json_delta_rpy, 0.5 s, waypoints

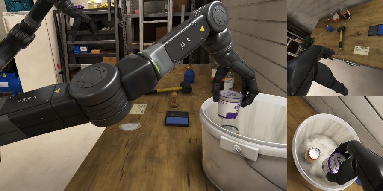R 641 -466 247, -11 8 -99, 81 -57 -14, 53, tips 15 14 124, 22 82 126, 4 84 126, -13 77 122, -28 79 109. L 496 194 383, 0 0 -100, -100 0 0, 96, tips 15 12 123, 21 -106 124, 4 -106 125, -13 -107 122, -28 -104 102. Camera 150 -770 469, 53 77 -36, 82 -58 -4

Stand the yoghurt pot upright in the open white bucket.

{"right": {"position": {"x": 12.8, "y": -43.8, "z": -131.1}, "rotation": {"roll": -0.4, "pitch": -0.3, "yaw": -6.6}, "grip": 0.40, "thumb": {"thumb_x": 0.0, "thumb_y": 20.0, "thumb_z": -3.1}, "index": {"index_x": -0.8, "index_y": -11.8, "index_z": -1.1}, "middle": {"middle_x": -0.3, "middle_y": -10.2, "middle_z": -1.4}, "ring": {"ring_x": 0.6, "ring_y": -3.8, "ring_z": -0.7}, "little": {"little_x": 0.0, "little_y": -0.2, "little_z": 0.0}}, "left": {"position": {"x": -0.2, "y": -0.2, "z": 0.3}}}
